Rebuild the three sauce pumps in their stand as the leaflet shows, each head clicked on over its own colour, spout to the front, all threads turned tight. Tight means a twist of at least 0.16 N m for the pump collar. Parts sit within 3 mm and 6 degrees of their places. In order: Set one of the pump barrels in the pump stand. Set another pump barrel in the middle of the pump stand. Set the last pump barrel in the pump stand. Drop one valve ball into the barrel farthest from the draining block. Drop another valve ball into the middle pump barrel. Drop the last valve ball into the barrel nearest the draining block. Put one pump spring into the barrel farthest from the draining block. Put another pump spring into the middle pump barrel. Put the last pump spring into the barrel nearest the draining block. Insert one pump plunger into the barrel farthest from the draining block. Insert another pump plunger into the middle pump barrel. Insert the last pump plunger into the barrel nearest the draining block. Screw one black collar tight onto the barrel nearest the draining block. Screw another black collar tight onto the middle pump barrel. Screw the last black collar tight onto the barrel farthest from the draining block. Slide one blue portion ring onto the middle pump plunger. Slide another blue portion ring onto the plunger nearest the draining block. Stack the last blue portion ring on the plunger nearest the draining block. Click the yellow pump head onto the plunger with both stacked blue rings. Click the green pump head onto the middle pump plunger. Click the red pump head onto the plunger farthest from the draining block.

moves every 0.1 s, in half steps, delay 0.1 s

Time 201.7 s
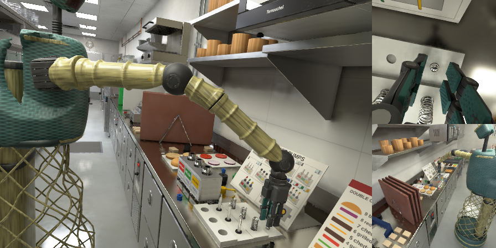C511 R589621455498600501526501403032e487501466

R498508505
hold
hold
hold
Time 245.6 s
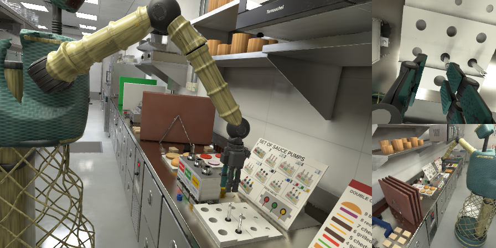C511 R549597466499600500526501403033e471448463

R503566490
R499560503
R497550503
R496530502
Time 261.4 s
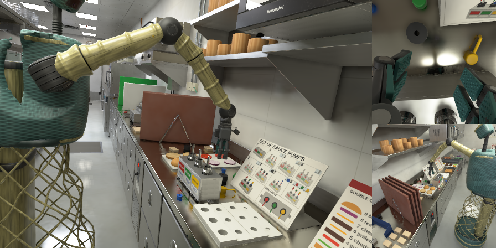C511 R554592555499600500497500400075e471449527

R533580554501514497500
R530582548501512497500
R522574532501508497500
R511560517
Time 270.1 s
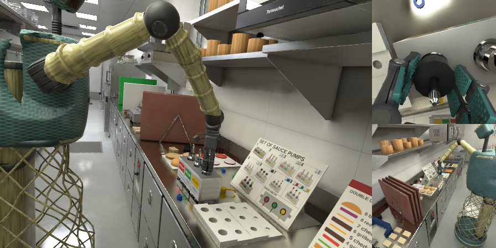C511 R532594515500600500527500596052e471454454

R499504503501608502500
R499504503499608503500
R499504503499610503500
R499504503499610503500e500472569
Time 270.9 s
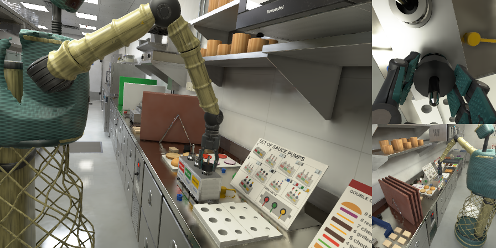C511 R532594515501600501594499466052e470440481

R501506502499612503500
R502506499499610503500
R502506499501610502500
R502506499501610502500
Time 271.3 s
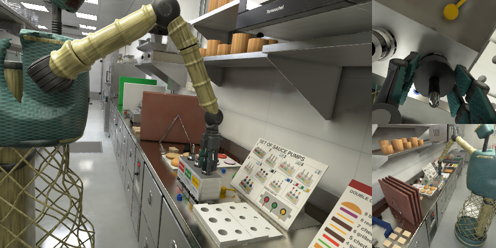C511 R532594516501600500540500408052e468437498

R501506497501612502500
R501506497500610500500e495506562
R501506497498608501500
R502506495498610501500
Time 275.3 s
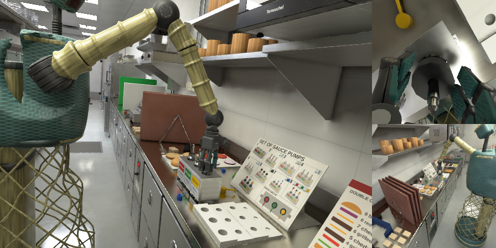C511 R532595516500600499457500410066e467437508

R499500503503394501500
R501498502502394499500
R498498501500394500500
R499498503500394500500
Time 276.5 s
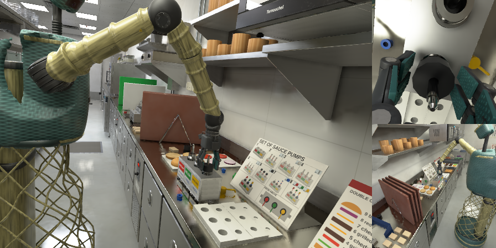C511 R532595516500600500591500541066e471449463

R498498501500392500500
R499498503500392500500e501540448
R499500503500392500500
R500500500501394497500
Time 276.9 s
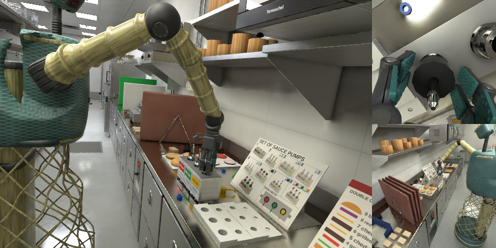C511 R532595516500600500533500594066e471457451

R500500500501394497500
R498498501502400499500e497532467
R498498501500438500500
R498500501500478500500
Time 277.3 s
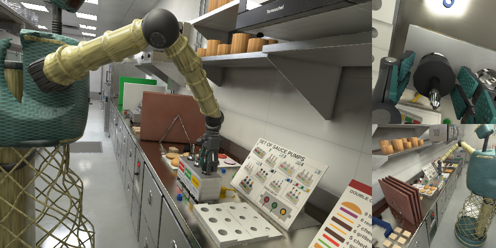C511 R532595516500600500456500590066e471464444

R499500503
hold
hold
R498498501500492500500
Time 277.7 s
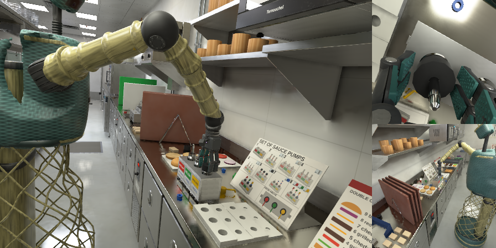C511 R532595516500600500447500585066e471465443

R498496501500484500474
R498496501500488500500
hold
hold
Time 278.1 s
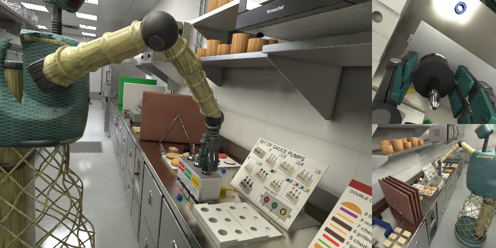C511 R532595515500600500441500581053e470465442

R499498503500506500500
R499498503500544500500e501492508
R499500503500584500500
R499500503500602500500
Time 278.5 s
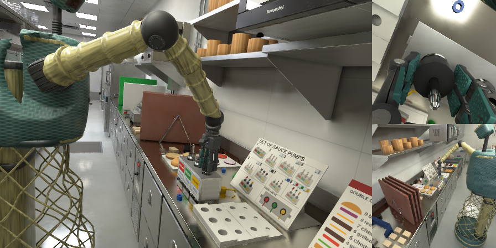C511 R532595515500600500453500588052e471464443

R499500503499604503500e502472532
R499500503499608503500
R499500503501610502500
R498500501499610503500e501466545
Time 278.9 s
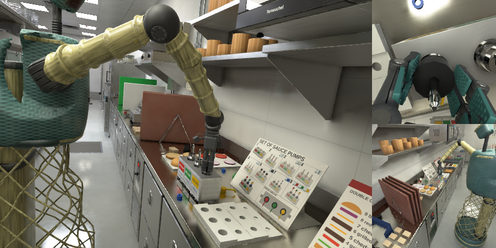C511 R532595515500600500529500596052e471457450

R498500501499610503500
R498500501499610503500
R498500501499612503500e500466563
R498502501499610503500
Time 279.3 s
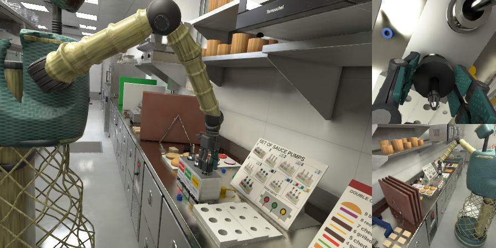C511 R532595516501600501590499543052e471449461

R498502501499612503500
R498502501498610505500
R500502500498610505500
R500502500500610504500e498484565
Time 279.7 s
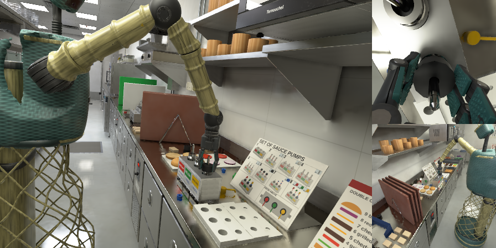C511 R532595516501600500592499462052e470442477

R499502498501608502500
R499502498501610502500
R499502498501610502500
R499502498501610502500
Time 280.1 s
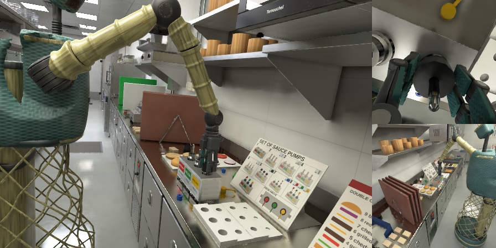C511 R532595516501600500534500406052e469438493

R499502498501610502500
R499502498501610502500
R498502496501610502500e494504561
R498502496501610502500
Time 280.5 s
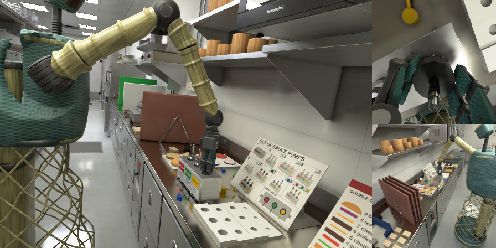C511 R532595516500600500453500412052e467437508

R498504496498608501500
R498504496498610501500
R498504496498610501500
R498504496498612501500e491518575
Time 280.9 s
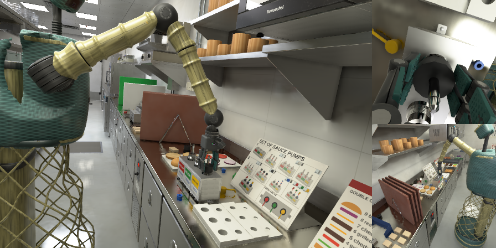C511 R532595516500600501403501476052e466438522

R498504494499610503500
R500504494499608503500
R500504494499610503500
R500504494499612503500
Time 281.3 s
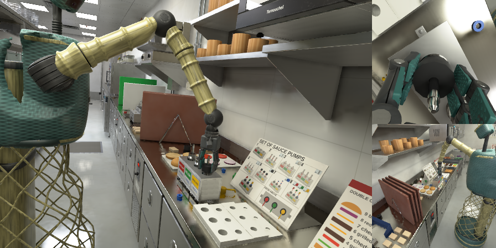C511 R532595516501600501417500555052e463442537

R500504494499610503500
R499504492499610503500
R499504492498608501500
R499504492498598501500
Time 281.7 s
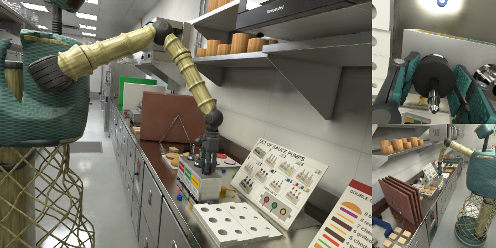C511 R532595517500600501486499599052e460449553

R499504492498582501513
R499504492498552501500
hold
hold
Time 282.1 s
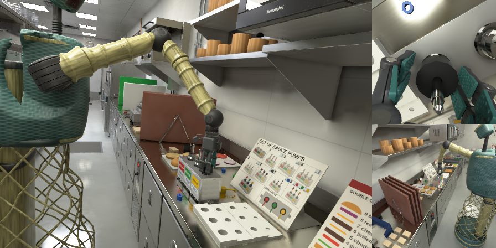C511 R532596516500600500544499590066e458455561

R498498501498496501500
R498498501498464501500
R500500500500422500500
R500500500503398501500
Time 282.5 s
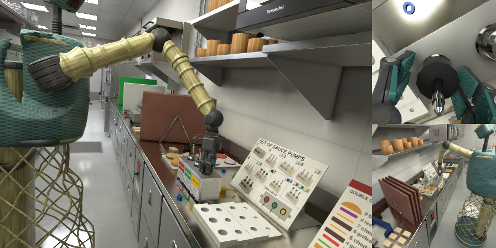C511 R532596516500600499535501594066e458455561

R500500500501394502500
R500498500500394500500
R499498503500394500500
R499498503500392500500
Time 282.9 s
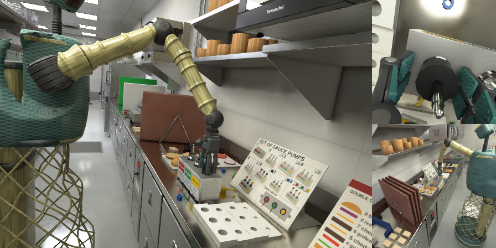C511 R532596515500600500459500591066e461447548

R500500500501394502500
R500498500503396501500
R501498502502394499500
R499498503500394500500
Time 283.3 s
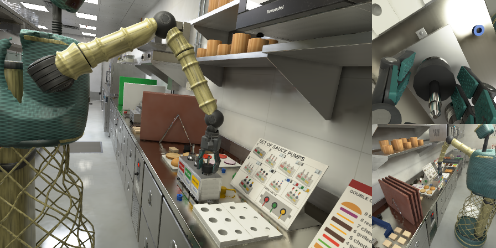C511 R532596515500600500406500533066e464441534

R499498503500394500500
R499500503500394500500
R500500500500394500500
R500498500501396502500
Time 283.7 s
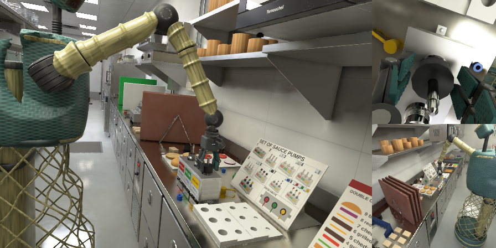C511 R532596516500600500411500454066e466438519

R501498502503394501500
R499498503502394499500
R498500501500394500500
R498500501500396500500
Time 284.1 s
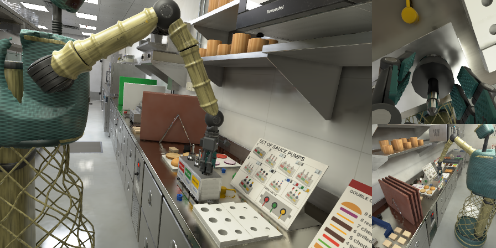C511 R532596516500600500472500404066e468437504

R499500503502396499500
R499498503502396499500
R498498501500394500500
R500500500499394498500
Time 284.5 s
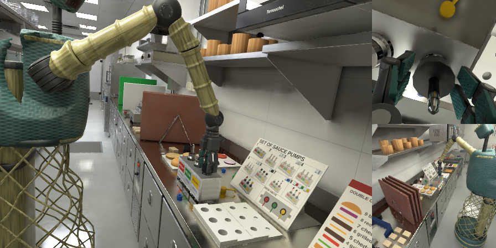C511 R532596516500600500549500413066e470439489

R501500502501394497500
R499500503502394499500e505528421
R498498501500398500500
R499498498500430500500
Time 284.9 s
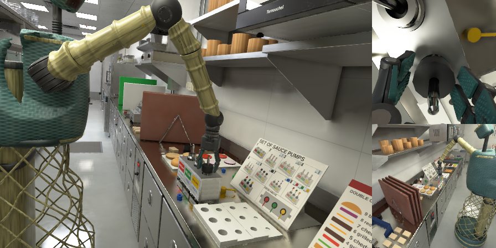C511 R532596516500600500597500475066e471444474

R500500500500474500500
R499500503500496500500
hold
hold
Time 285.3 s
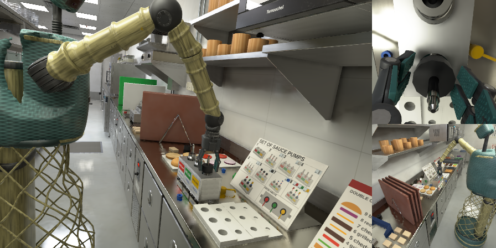C511 R532596515500600500600500506066e471446468

R498498501500490500500
R499498503500478500474
R500498504500482500500
hold
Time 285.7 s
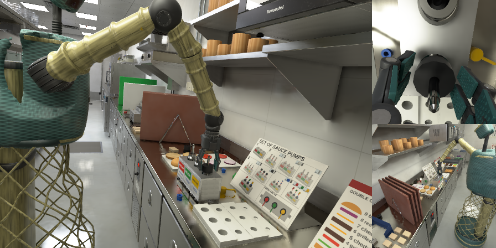C511 R532596516500600500599500514061e471447467

hold
R498500501500502500500
R498500501500536500500
R498500501500578500500e498480544
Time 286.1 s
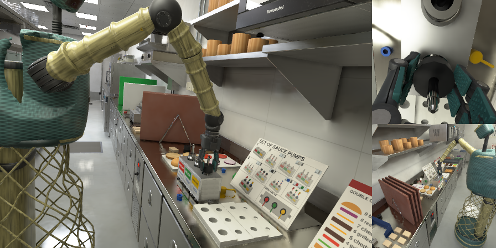C511 R532596516500600500599500514052e471447467

R499500503500600500500
R498500501498604501500
R498500501499606503500
R498502501499608503500
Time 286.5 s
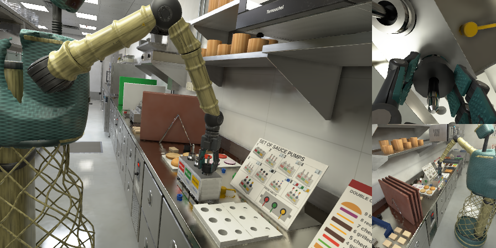C511 R532596516500600500582500443052e470442479

R498502501499606503500
R498502501499604503500
R497502499501606502500
R496502500501606502500
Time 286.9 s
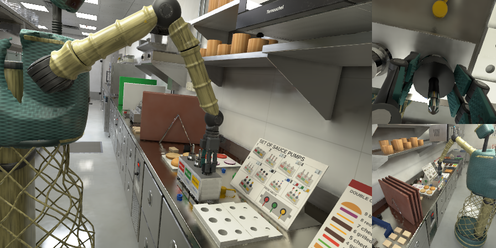C511 R532596516500600500516500401052e469438495

R496502500501604502500e494498561
R496502500501606502500
R497502499499606503500
R497502499499604503500
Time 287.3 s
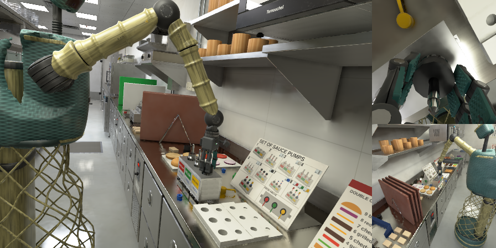C511 R532596516500600500440500420052e468437509

R497502499498606501500e491508564
R497502499498608501500
R497502499499606503500
R497504499499604503500
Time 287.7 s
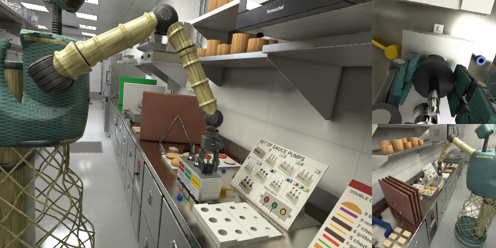C511 R532596516501600500401501487052e466438522

R497504499498606501500
R499504498499604503500
R499504498499606503500
R498504496498604501500
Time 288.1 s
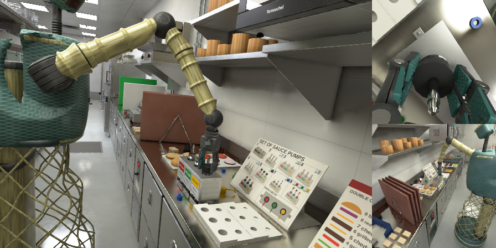C511 R532596516501600500422500562052e463442538

R498504496498586501500
R500504496499560503500
R500504496500542500500
R500502496499536498500
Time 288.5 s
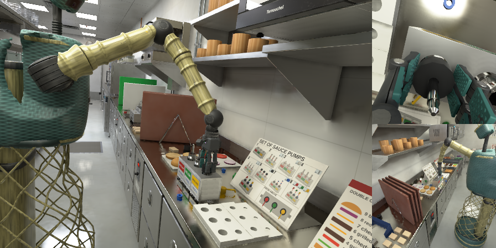C511 R531596517500600501466499594053e461448550

R502502495498524501500
hold
R498502496498504501500
hold
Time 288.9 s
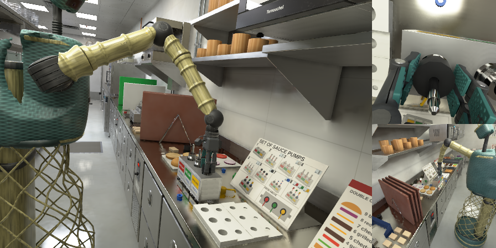C511 R532596517500600500478500598051e460449552

R498502494500504500517
hold
hold
hold
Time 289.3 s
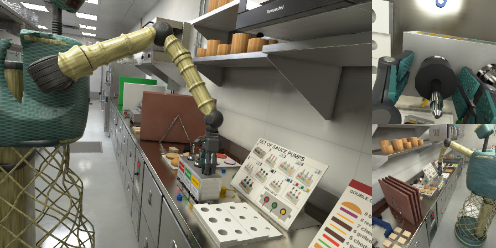C511 R532596516500600501480499598069e460449552

hold
hold
hold
hold
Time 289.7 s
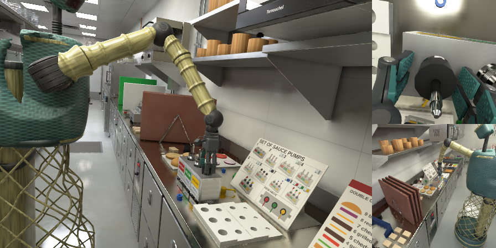C511 R532596516500600500480500598068e460449552

R500470500
R501436502e475454493
R501412502e469436482
R495408498500498500503e461438490
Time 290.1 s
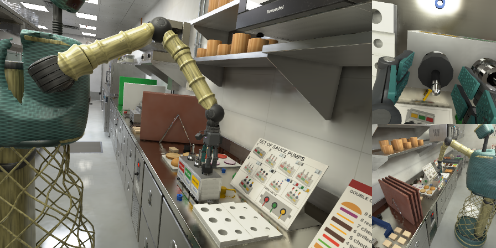C511 R532587516500600500480500598068e458445552

R477416490e454440499
R453432485498500501504e452442500
R433450478e456432477
R420466472e461432457
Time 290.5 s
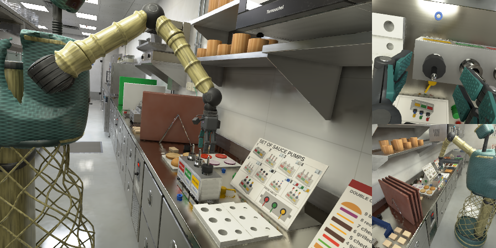C511 R525570513501600500479501598074e448431550

R428480471501500502500
R446486479
R471492492
hold
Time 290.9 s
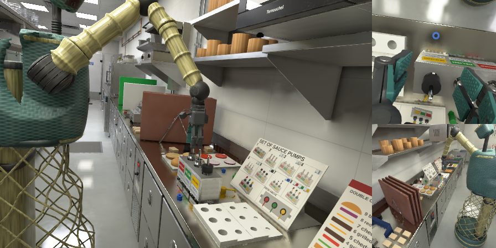C511 R511566508501600500480500598074e441419543

hold
R501502497
hold
hold
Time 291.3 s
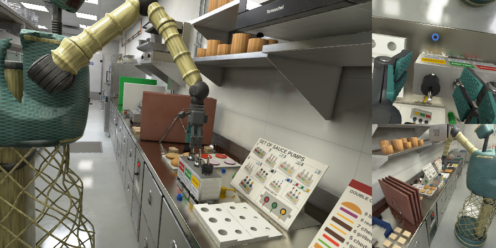C511 R511566508500600500480500598074e440418544

B501500503
B504500511
B509500522
R502500506 B513500534
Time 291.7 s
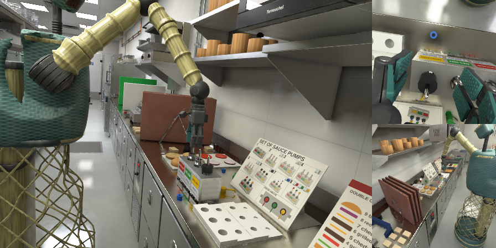C511 R512566512500600500477500597074e441418545

B517501544
B521501555
R500500504 B524501561
B527502568
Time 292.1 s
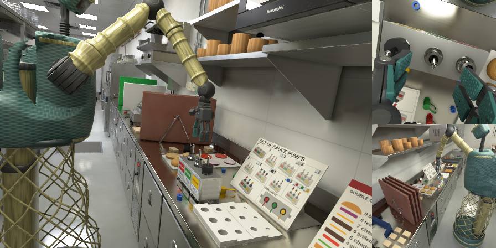C511 R523566543500600500463500593074e446418563

B529502573
R500500504 B530502575
B530502576
B530502577
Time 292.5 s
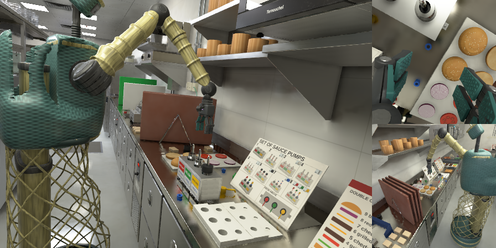C511 R529566591500600500444500583074e450418593

B529502575
B528502570
B525502562
B521501554
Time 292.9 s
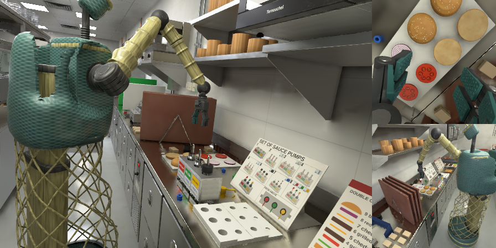C511 R525566640500600500427500568074e447419624

R498498496 B517501544
B514501535
R500498496 B510501524
B505500511
